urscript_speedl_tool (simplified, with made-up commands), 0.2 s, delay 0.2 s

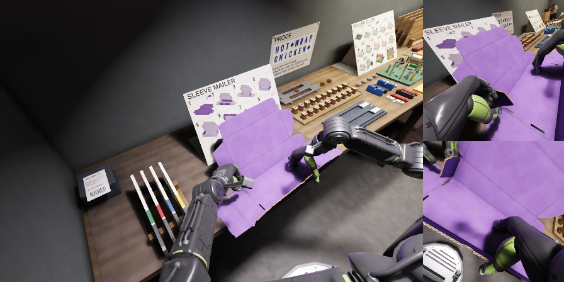R 293 656 497, 15 95 -29, -56 32 76, 87, tips 15 -5 124, 21 97 126, 4 97 124, -13 99 122, -28 100 105. L 53 630 446, 42 89 17, 1 18 -98, 19, tips 15 -30 125, 21 -63 125, 4 -64 125, -12 -65 122, -28 -67 109. Base. Camera 1495, -5 69 73, 100 7 0

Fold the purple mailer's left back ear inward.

right: speedl(in_tool([0.000, 0.000, 0.000, 0.00, 0.00, 0.00]), a=5)
right: rq_move(0)
right: set_thumb([0.000, 0.000, 0.000])
right: set_index([0.000, 0.000, 0.000])
right: set_middle([0.000, 0.000, 0.000])
right: set_ring([0.000, 0.000, 0.000])
right: set_little([0.000, 0.000, 0.000])
left: speedl(in_tool([0.032, -0.039, 0.040, 0.13, -0.42, -0.04]), a=5)
left: rq_move(202)
left: set_thumb([0.000, 0.000, 0.000])
left: set_index([0.000, 0.000, 0.000])
left: set_middle([0.000, 0.000, 0.000])
left: set_ring([0.000, 0.000, 0.000])
left: set_little([0.000, 0.000, 0.000])
set_base([0.000, 0.000, 0.00])
